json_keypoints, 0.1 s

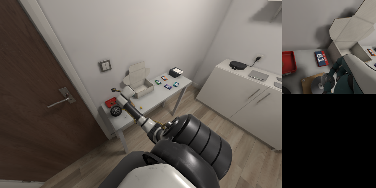R 501 -400 96, 14 8 -99, 56 -83 2, 7, tips 18 31 106, 18 61 108, 6 45 62, -10 43 56, -22 41 51. Base. Head -48 45. Camera 50 -66 708, 47 -53 -71, -75 -67 1
{"arm": {"points": [484.0, -409.5, 213.9, 493.7, -389.1, 95.3, 508.9, -411.7, 95.8], "thumb": [17.7, 31.2, 106.4], "index": [17.8, 61.4, 108.2], "middle": [6.3, 45.5, 62.4], "ring": [-9.9, 43.3, 55.6], "little": [-21.8, 41.3, 50.6]}, "base": [0.0, 0.0, 0.000], "head": [-0.843, 0.777]}

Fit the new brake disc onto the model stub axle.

{"arm": {"points": [485.7, -408.3, 210.3, 496.5, -391.6, 91.6, 507.6, -408.2, 91.9], "thumb": [18.7, 39.5, 102.6], "index": [20.0, 52.3, 103.3], "middle": [6.3, 45.5, 62.3], "ring": [-10.2, 42.7, 55.7], "little": [-21.4, 41.3, 50.5]}, "base": [0.0, 0.1, 0.000]}
